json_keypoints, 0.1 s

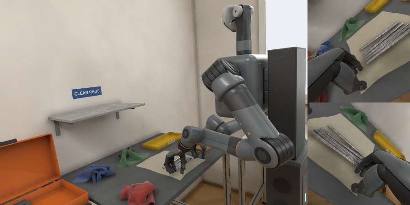R 327 -41 29, -4 -2 -100, 100 9 -4, 28, tips 16 25 124, 25 69 125, 6 69 125, -15 69 121. L 315 172 34, -2 -1 -100, -100 -8 2, 28, tips 17 -24 124, 26 -69 125, 6 -69 124, -15 -69 121. Base. Camera -297 927 502, 69 -71 -13, -72 -69 -8
{"right": {"points": [331.8, -39.1, 148.7, 303.3, -43.4, 29.8, 350.7, -39.1, 27.8], "thumb": [16.3, 24.5, 123.6], "index": [25.5, 68.5, 124.7], "middle": [5.6, 68.9, 124.7], "ring": [-14.6, 69.4, 120.7]}, "left": {"points": [317.8, 173.0, 154.4, 291.1, 170.1, 35.0, 339.3, 174.1, 33.9], "thumb": [17.0, -23.9, 124.0], "index": [25.5, -68.8, 124.7], "middle": [5.6, -69.0, 124.2], "ring": [-14.6, -69.1, 121.1]}, "base": [0.0, 0.0, 0.000]}

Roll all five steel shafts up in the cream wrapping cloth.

{"right": {"points": [332.7, -38.4, 143.6, 305.6, -42.5, 24.4, 353.1, -38.6, 23.0], "thumb": [16.4, 24.3, 123.6], "index": [26.0, 68.6, 124.7], "middle": [5.6, 69.2, 124.6], "ring": [-15.1, 69.5, 120.7]}, "left": {"points": [319.2, 173.0, 149.3, 291.7, 170.8, 30.0, 340.0, 174.9, 28.7], "thumb": [17.1, -24.0, 124.1], "index": [25.2, -68.7, 124.9], "middle": [5.6, -68.5, 124.3], "ring": [-14.8, -69.0, 121.1]}}
